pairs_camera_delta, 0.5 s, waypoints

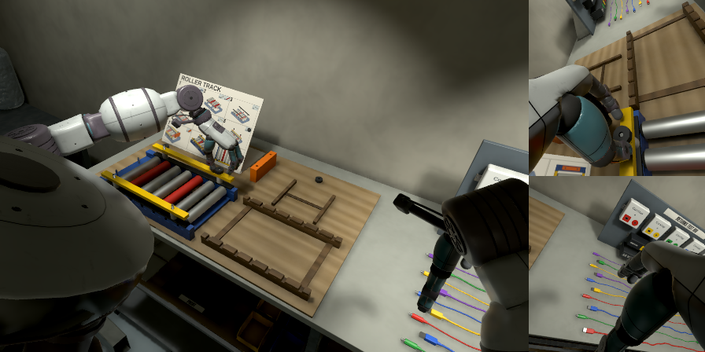R 313 177 594, -6 81 59, 72 -38 59, 119, tips 21 -14 152, 30 130 154, 6 130 155. L -144 -30 1161, -6 81 58, -97 -18 15, 38, tips 23 -27 154, 30 -86 154, 6 -85 154. Base. Camera 795, 6 -81 -59

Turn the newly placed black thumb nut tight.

R: position x=+0 y=+0 z=+2 rotation rx=-0.1 ry=+0.0 rz=+0.0 thumb thumb_x=+0 thumb_y=+0 thumb_z=+0 | L: position x=+45 y=+12 z=-12 rotation rx=-0.5 ry=+0.5 rz=+0.1 grip=-5 thumb thumb_x=-4 thumb_y=-5 thumb_z=-1 index index_x=+0 index_y=+0 index_z=+0 | base forward=+0 left=+0 turn_left=+0.0
